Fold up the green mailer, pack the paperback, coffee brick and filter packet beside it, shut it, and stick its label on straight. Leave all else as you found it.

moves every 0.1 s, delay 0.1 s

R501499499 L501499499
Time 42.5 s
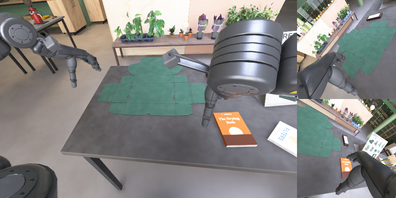C544 R542569313500600500552500585096t515488623i521606624m504606625r487607622l472604602e599518254 L439567359500600500448500415096t515512623i521394624m504394625r487393622l472396602e379534278 E532537

R500496499 L500496499
R500489498e497492499 L500489498e499488497
R499480497501500500500e496484496 L500479498501500500500e498478496
R500472497e495478494 L499471497e497473497
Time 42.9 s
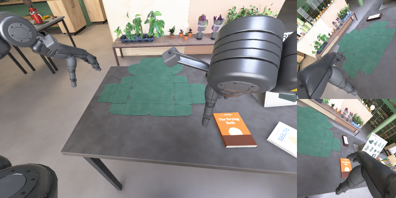C544 R542568313500600500552500585096t515488623i521606624m504606625r487607622l472604602e599519255 L439566359500600500448500415096t515512623i521394624m504394625r487393622l472396602e379535279 E532537

R500470497e495476494 L500470497e498476501
R501473499e495477494 L500473499e498478502
R501478500e495479495 L501477500e498479502
R501480500e496479496 L501479500e498479501
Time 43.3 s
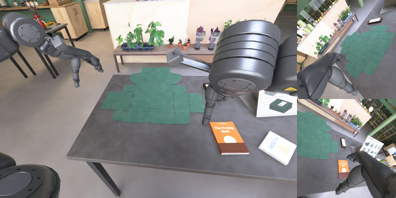C541 R545568318500600501553499585096t515488623i521606624m504606625r487607622l472604602e601521257 L442566364500600501447501415096t515512623i521394624m504394625r487393622l472396602e382536284 E532537

R501478500e496478496 L502478500e498478501
R501477499e496477496 L502477499e499478502
R501477500e496478496 L502477500e499478502
R502480500e496480497 L501479500e499479501
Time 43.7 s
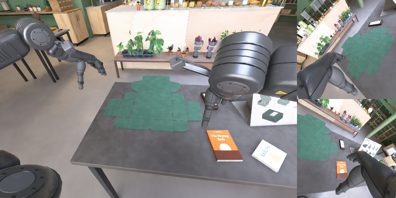C539 R548570322500600501553499585096t515488623i521606624m504606625r487607622l472604602e603522259 L446568368500600501447501415096t515512623i521394624m504394625r487393622l472396602e384538289 E532537

R502484500e497483498 L501483500e499479501
Re498489500 L501490500e499482500
R501497500 Le500490500
R501501500499500500500
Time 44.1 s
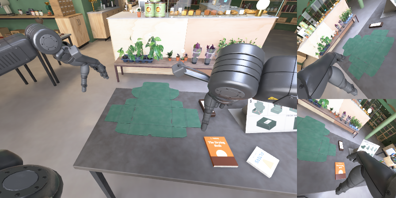C538 R550573325500600501553499585096t515488623i521606624m504606625r487607622l472604602e604524260 L447571372500600500447501415096t515512623i521394624m504394625r487393622l472396602e385538292 E532537

hold
L501497500500500500500
L501498499
B501501502
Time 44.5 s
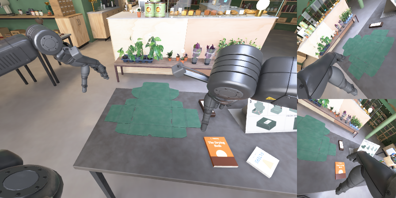C538 R550573325500600500553500585096t515488623i521606624m504606625r487607622l472604602e604524260 L447571372500600500447500415096t515512623i521394624m504394625r487393622l472396602e385537292 E532537

B506504511
B514509526
R500500501 B524516542
B532522556
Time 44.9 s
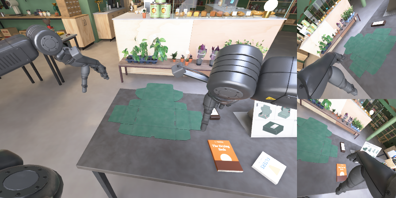C538 R550573326500600500553500585096t515488623i521606624m504606625r487607622l472604602e603524262 L447570372500600501447501415096t515512623i521394624m504394625r487393622l472396602e385537294 E532537

B537526565
B540528572
B540528574
B538527571
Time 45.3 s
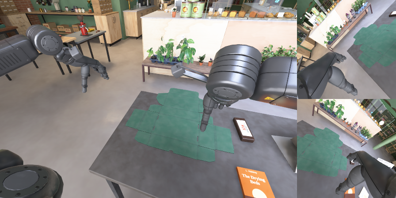C538 R550573325500600500553500585096t515488623i521606624m504606625r487607622l472604602e604524255 L447571372500600500447500415096t515512623i521394624m504394625r487393622l472396602e387537292 E532537

B534525564
B529521554
B522515540
B514508524
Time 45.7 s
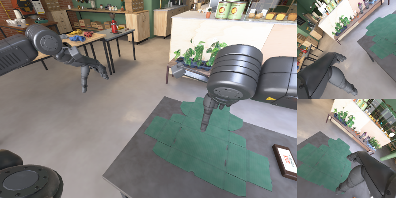C538 R550573325500600499553500585096t515488623i521606624m504606625r487607622l472604602e604524256 L447571371500600500447500415096t515512623i521394624m504394625r487393622l472396602e386537291 E532537

hold
hold
hold
hold
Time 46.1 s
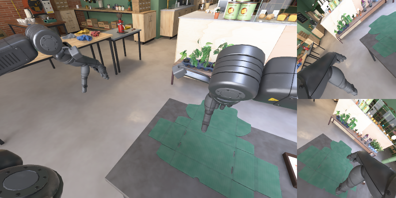C538 R550573325500600500553500585096t515488623i521606624m504606625r487607622l472604602e604524260 L448570371500600500447500415096t515512623i521394624m504394625r487393622l472396602e385537292 E532537

hold
hold
hold
hold
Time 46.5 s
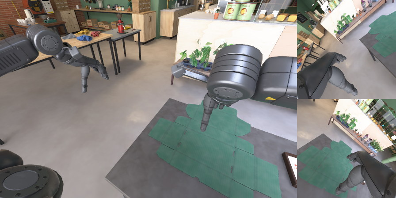C538 R550573325500600500553500585096t515488623i521606624m504606625r487607622l472604602e604524260 L447571371500600500447500415096t515512623i521394624m504394625r487393622l472396602e385537292 E532537

hold
hold
hold
E495501
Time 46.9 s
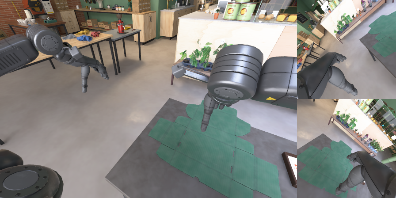C538 R550573325500600500553500585096t515488623i521606624m504606625r487607622l472604602e604524260 L447571371500600500447500415096t515512623i521394624m504394625r487393622l472396602e385537292 E532537

E474507
E442516
E408525
E384531
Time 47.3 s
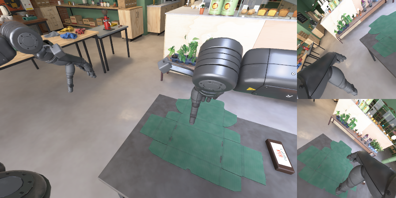C540 R537572331500600500542500591096t515488623i521606624m504606625r487607622l472604602e599523273 L430570363500600500459500409096t515512623i521394624m504394625r487393622l472396602e378537277 E525539

E376533
E388530
E416523
hold
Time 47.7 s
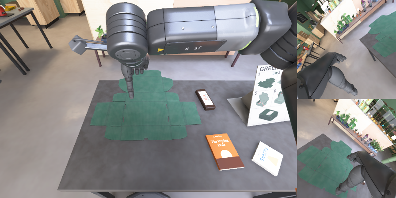C547 R491570337500600500499500600096t515488623i521606624m504606625r487607622l472604602e572521311 L380568321500600500501500400096t515512623i521394624m504394625r487393622l472396602e370534221 E500545

hold
hold
hold
hold
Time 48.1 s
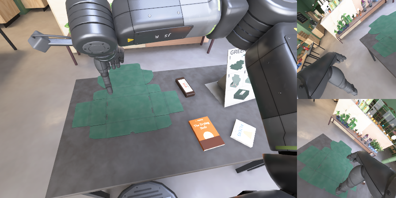C550 R474569334500600500482500598096t515488623i521606624m504606625r487607622l472604602e557520322 L367567299500600500518500402096t515512623i521394624m504394625r487393622l472396602e374533199 E490548

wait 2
Lt504498501i500498499
Lt531479502i501490496m500493499r500498499
Lt555449491i503474485m500482496r499488496l498496498
Lt555421471i505467477m500468489r497480491l494491493
Lt522410454i505472477m500463480r496468480l490485487
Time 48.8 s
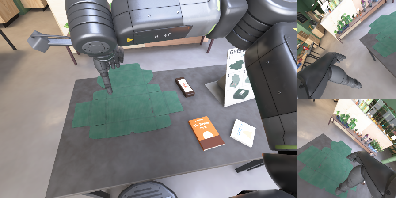C550 R474569334500600500482500598096t515488623i521606624m504606625r487607622l472604602e557520322 L367567299500600500518500402093t545494625i522385620m504386624r487390620l472395602e374533199 E490548

Lt491430459m500475485r496475482l490484485
Lt479461477m500488491l493489488
Lt487487494i500498498m500496496r499499499l497497496
Lt494502504i494517514m500516512r500510508l499500500
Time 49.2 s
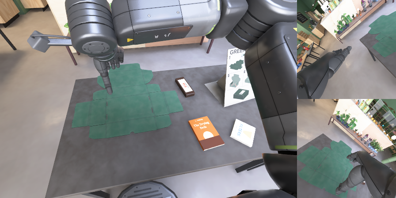C550 R474569334500600500482500598096t515488623i521606624m504606625r487607622l472604602e557520322 L367567299500600500518500402035t569406579i526361602m504351607r483359602l462381590e374533199 E490548

Lt493517511i491551527m500562519r502545520l502519513
Lt484531512i491579523m501598492r505586501l509555514
Lt472542504i496570510m502586457r507588464l516578487
Lt470540494m504546450r506556447l514561461
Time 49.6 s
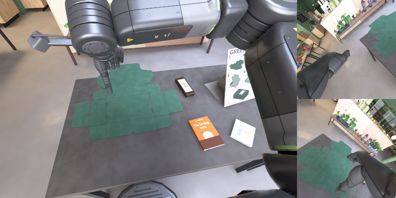C550 R474569334500600500482500598096t515488623i521606624m504606625r487607622l472604602e557520322 L367567299500600500518500402004t556409585i519390622m503389625r484385617l462389596e374533199 E490548

Lt478526493i500516497m502511471l511527462
Lt489514496i500505499l504504481
Lt495505498m500500498r500500496l501501494
Rt504502501i500502499 Lt497503498i501505499l500500495
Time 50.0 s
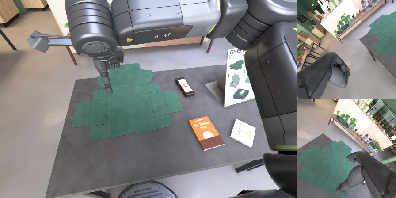C550 R474569334500600500482500598096t515488623i521606624m504606625r487607622l472604602e557520322 L367567299500600500518500402000t525451583i516447626m506457576r490460569l478461565e374533199 E490548

Rt531521502i501510496m500507499r500502499 Lt498502498
Rt555551491i503526485m500518496r499512496l498504498
Rt556579471i505533477m500532489r497520491l494509493
Rt522590454i505529477m500537480r496532480l490515487
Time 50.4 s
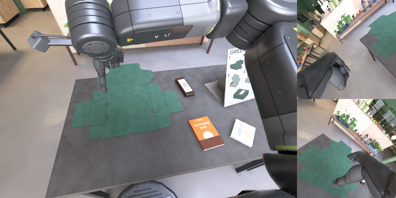C550 R474569334500600500482500598093t545506625i522614620m504614624r487610621l472605602e557520322 L367567299500600500518500402000t521455580i517452625m506456574r490460567l478461560e374533199 E490548

Rt491570459m501524485r496525482l490516485
Rt479539477i501508491m501511491l493511488
Rt487512494i499499501m500504496r499501499l497503496
Rt494498504i494478518m499486510r500490508l499500500
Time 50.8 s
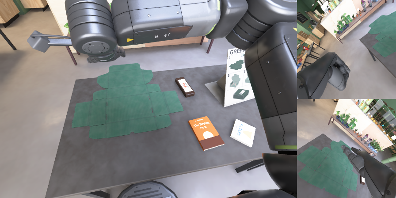C550 R474569334500600500482500598033t565597577i527643598m505648607r483642601l461621588e557520322 L367567299500600500518500402000t521456580i517452625m506456574r490460567l478461560e374533199 E490548

Rt493483511i490446530m499439519r502453520l502481513
Rt484469512i492421524m501403492r505413500l509445514
Rt472458504i496430510m502413458r507412462l516422487
Rt470460494i500458499m501454451r506446446l514439461
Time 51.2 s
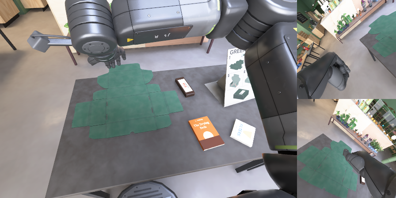C550 R474569334500600500482500598000t553586587i517595627m505590624r484594620l464600602e557520322 L367567299500600500518500402000t521456580i517452625m506456574r490460567l478461560e374533199 E490548

Rt479473493m500488472l511473462
Rt488488495i500498499m501499493l504496481
Rt496496498i500498500m501499497l501499494
Rt497497498i500495499l500500495
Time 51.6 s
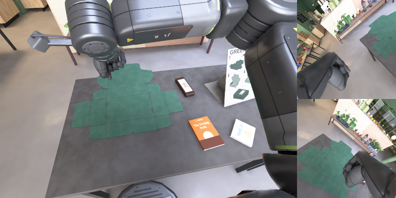C550 R474569334500600500482500598000t524547582i517553626m506544577r490540567l478539565e557520322 L367567299500600500518500402000t521456580i517452625m506456574r490460567l478461560e374533199 E490548

R499501498498500502500i500497499
R495505493494501505500i500496499
R490509488489502508500e500508503
R485511482484503512500e500512504
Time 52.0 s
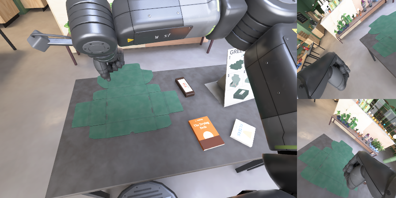C550 R473570333498600497483503598000t521544580i517547624m507543574r490540566l478539560e557521322 L367567299500600500518500402000t521456580i517452625m506456574r490460567l478461560e374533199 E490548

R480511476478504516500e500516505
R475510470472506520500e501524507
R471506466467508522500e502528507
R468500463461511524500e502531507
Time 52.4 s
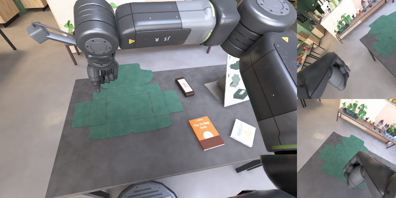C550 R464574323478593471485526595000t521544580i517548625m507543574r490540566l478539560e558527324 L367567299500600500518500402000t521456580i517452625m506456574r490460567l478461560e374533199 E490548

R466490463456514526500e502534506
R466478467450517527500e504537505
R467466475445520527500e506542504
R471456488439523526500e506545502
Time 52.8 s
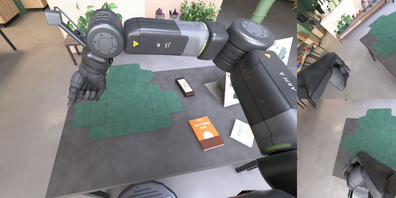C550 R451572309448559439485564575000t521544580i517548625m507543574r490540566l478539560e559540326 L367567299500600500518500402000t521456580i517452625m506456574r490460567l478461560e374533199 E490548

R476448505433526525500e507548499
R484445526429527524500e508548496
R494449548424527523500e509549494
R505460570421527522500e510550491
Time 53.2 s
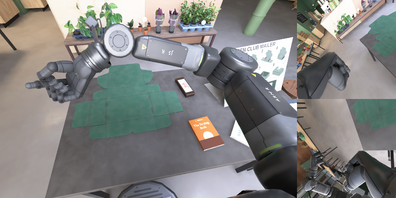C550 R438548308418472450467594501000t521544580i517548625m507543574r490540566l478539560e562558326 L367567299500600501518500402000t521456580i517452625m506456574r490460567l478461560e374533199 E490548

R517476589419527521500e510549488
R529494603419527522500e510547485
R541516609420527522500
R551535608424527522500
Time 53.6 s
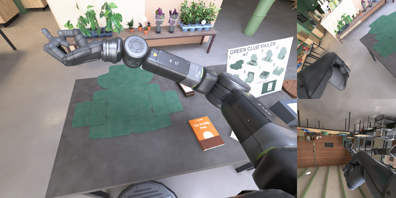C550 R441536337425438523438553443000t521544580i517548625m507543574r490540566l478539560e567575322 L367567299500600500518500402000t521456580i517452625m506456574r490460567l478461560e374533199 E490548

R560551601429528522500
R567562590435530521500
R571569576441531519500
R573570561446530517500
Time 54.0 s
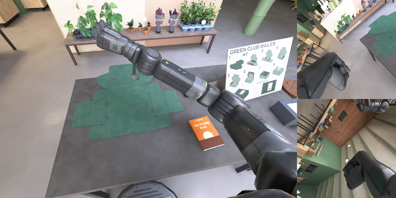C550 R462552381461482590413474457000t521544580i517548625m507543574r490540566l478539560e572587316 L367567299500600500518500402000t521456580i517452625m506456574r490460567l478461560e374533199 E490548

R572570546451530516500e508517488
R569565531457528513500e506514489
R564562519460527511500e506511491
R560555509464525509500
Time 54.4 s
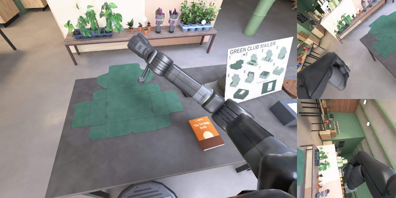C550 R494585404498550586421446530000t521544580i517548625m507543574r490540566l478539560e576594312 L367567299500600500518500402000t521456580i517452625m506456574r490460567l478461560e374533199 E490548

R553550500467522508500
R547543494471519507500
R540537491474517506500
R533531489478515504500
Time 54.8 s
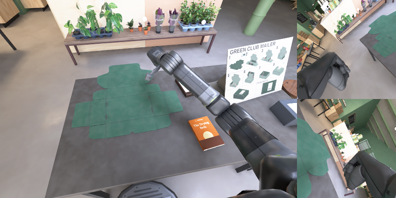C550 R514605405511581558440459569000t521544580i517548625m507543574r490540566l478539560e579596309 L367567299500600500518500402000t521456580i517452625m506456574r490460567l478461560e374533199 E490548

R526524488481512503500
R521519488485510503500
R515513490489507502500
R510508493493505501500
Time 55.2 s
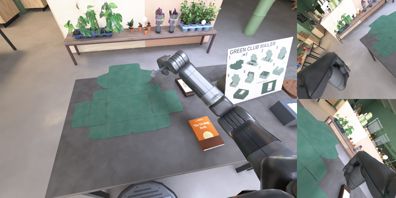C550 R527618399514595527459481589000t521544580i517548625m507543574r490540566l478539560e581597308 L367567299500600500518500402000t521456580i517452625m506456574r490460567l478461560e373533199 E490548

R506504497496502500500
hold
hold
hold
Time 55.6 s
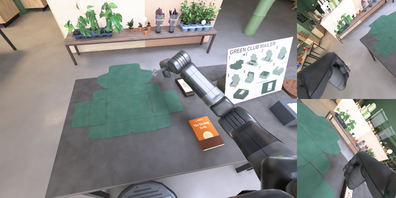C550 R529621397514597520463487592000t521544580i517548625m507543574r490540566l478539560e581597308 L367567299500600500518500402000t521456580i517452625m506456574r490460567l478461560e373533199 E490548

hold
hold
R501498500
hold
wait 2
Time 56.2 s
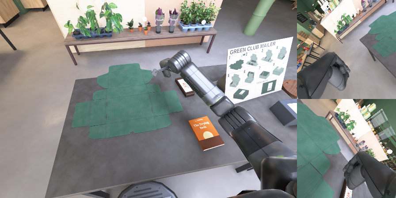C550 R529620397514597520462487592000t521544580i517548625m507543574r490540566l478539560e581597308 L367567299500600500518500402000t521456580i517452625m506456574r490460567l478461560e373533199 E490548

L516510520501501502500
L530522540502503504500
L540531554502504504500
L539530555502504504500
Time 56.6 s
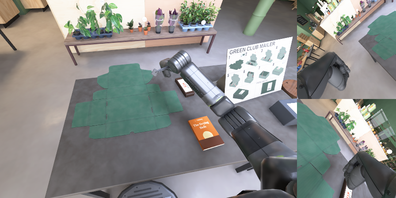C550 R529620397514597520462487592000t521544580i517548625m507543574r490540566l478539560e581597308 L373572309497600502515502401000t521456580i517452625m506456574r490460567l478461560e371538206 E490548

L540529554503504505500
L539528552503504505500e506553564
L540528552503504505500e512543561
L540529552503504505500
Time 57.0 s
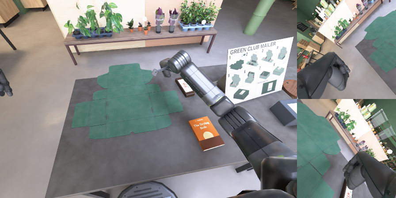C550 R530621397515597520462487592000t521544580i517548625m507543574r490540566l478539560e582597307 L388584330492600505510506401000t521456580i517452625m506456574r490460567l478461560e369561230 E490548

L540530552503504505500
L539529552503504505500
L538529551503504505500
L539529552503504505500
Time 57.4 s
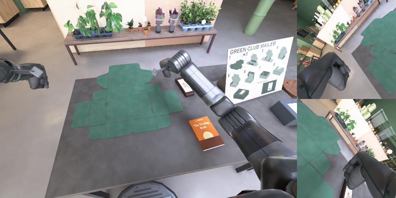C550 R529621397515597520462487592000t521544580i517548625m507543574r490540566l478539560e581597307 L402596350486599508504509401000t521456580i517452625m506456574r490460567l478461560e377574252 E490548

L538532552503504505500
L536535550503504505500
L525544540
L513548527502502502500
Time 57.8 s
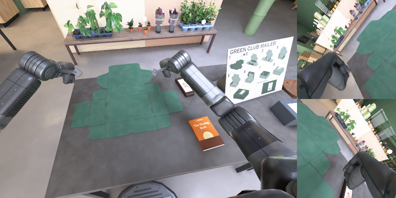C550 R529621397514597520462487592000t521544580i517548625m507543574r490540566l478539560e581597307 L415607369481597512499512401000t521456580i517452625m506456574r490460567l478461560e390582270 E490548

L503535513
L499515503
L498502499
hold
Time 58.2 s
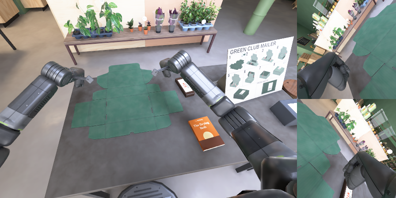C550 R529620396514597520462487592000t521544580i517548625m507543574r490540566l478539560e581597307 L418620376479597513497513401000t521456580i517452625m506456574r490460567l478461560e397588274 E490548

R501499499
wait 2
L500498498
L500497498
hold
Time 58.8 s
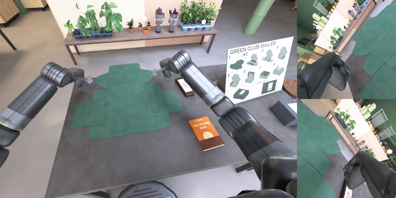C550 R529620396514597520462487592000t521544580i517548625m507543574r490540566l478539560e581597307 L418620376480597514497513401000t521456580i517452625m506456574r490460567l478461560e396588273 E490548

hold
hold
R499514499 L502515500
R497530499 L503530500e506509498
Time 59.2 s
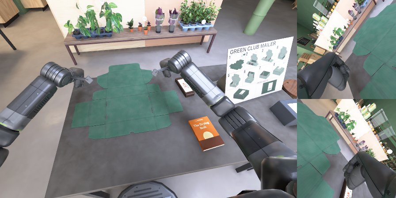C550 R529621396514597520462487592000t521544580i517548625m507543574r490540566l478539560e581597307 L418620376480597514497513401000t521456580i517452625m506456574r490460567l478461560e396588273 E490548

R495542499 L505542500e508513498
R495540500 L505539501500499500500
R496534499 L505534500
R497525499 L503525500
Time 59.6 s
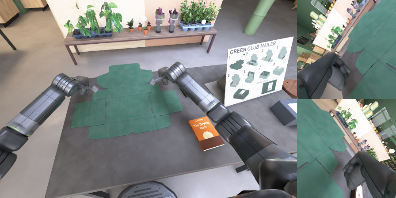C550 R528636396515597519462487592000t521544580i517548625m507543574r490540566l478539560e579601304 L420636376479597513498513401000t521456580i517452625m506456574r490460567l478461560e399592273 E490548

R498517499 L502517499
R498512499 L502512499
R500507499 L502506499
L501501500
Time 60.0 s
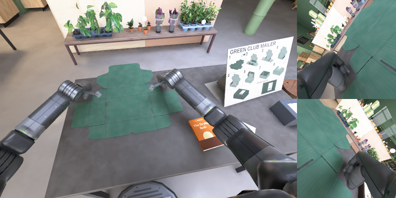C550 R527643397514597520462487592000t521544580i517548625m507543574r490540566l478539560e577604303 L420643377479597513498513401000t521456580i517452625m506456574r490460567l478461560e401595272 E490548

R500501498500500501500 Li500501500
hold
R500501499
R498502499501500494500 L503501500499500506500i500499500
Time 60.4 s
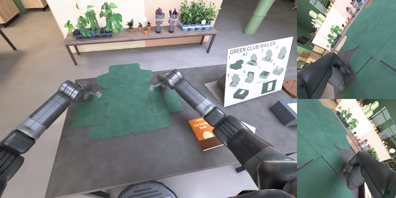C550 R527643397514597520463486592000t521544580i517548625m507543574r490540566l478539560e577604303 L420643377479597513498513401000t521456580i517453624m506456574r490460567l478461560e402596273 E490548

R494503499503500482500 L506502501497500517500
R489503498503500479500 L511502502496500520500
R486503497i500501500 L514502503497500513500
R489503497499500502500 L511501502500500499500
